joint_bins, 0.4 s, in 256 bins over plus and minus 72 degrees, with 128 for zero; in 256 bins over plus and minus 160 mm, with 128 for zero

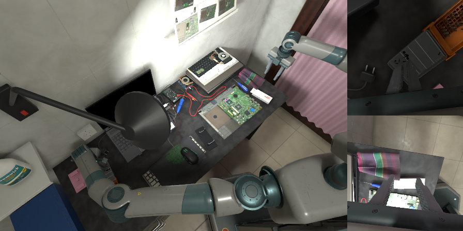R joints 89 34 -88 81 89 -91 -71, 699 -218 147, 0 0 -100, -87 -49 0, 56. L joints 96 87 -122 59 105 -68 -132, 375 858 14, 0 0 -100, -98 19 0, 10. Torso joints 642. Base. Camera 24 460 1131, 47 -4 -88, -19 -98 -5

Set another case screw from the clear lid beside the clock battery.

128 128 128 128 128 128 128 112 128 128 128 128 128 127 128 15 128 128 128 128
